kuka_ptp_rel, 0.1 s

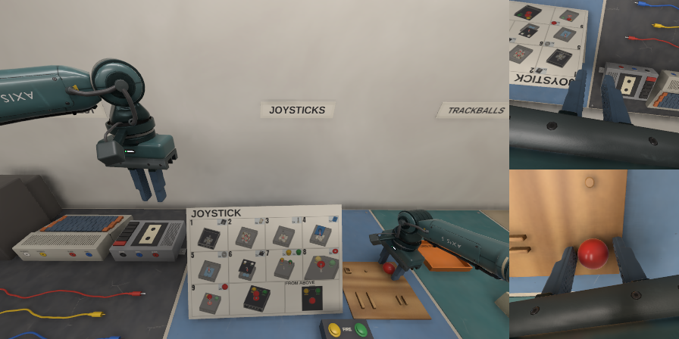R joints 60 49 -81 57 -99 68 -93, 514 -434 21, 0 0 -100, 98 18 0, 46. L joints 120 45 -105 102 -68 93 -130, 442 203 379, 0 1 -100, 9 100 1, 21. Torso joints 499. Base. Camera 119 0 629, 86 0 -51, 0 -100 0

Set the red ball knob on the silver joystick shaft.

R: PTP_REL {A1 0.06, A2 -0.17, A3 0.02, A4 -0.32, A5 0.04, A6 0.05, A7 -0.16}
R: GRIP(31.3)
